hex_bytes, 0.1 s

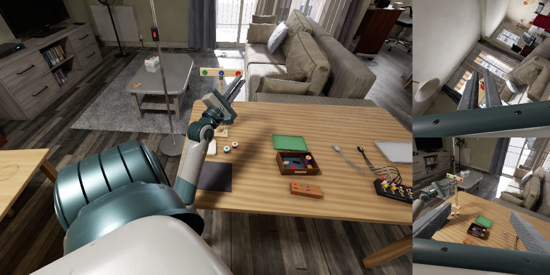R 491 116 173, -27 35 90, 96 0 29, 128. L 124 337 669, 55 -33 76, 64 76 -13, 11. Camera 1398, 0 68 73, 100 0 0

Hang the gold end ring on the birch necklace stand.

8008008008008008000007D87FF829800800800EE6
